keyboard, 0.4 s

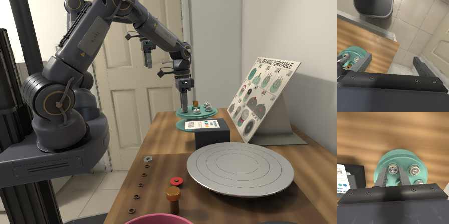R 48 230 871, 0 100 0, -10 0 99, 30. L -107 63 1108, 0 100 0, -20 0 98, 110. Base. Camera 329, -2 28 96, 100 8 0

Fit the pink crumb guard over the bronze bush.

R> a2 r11 s7
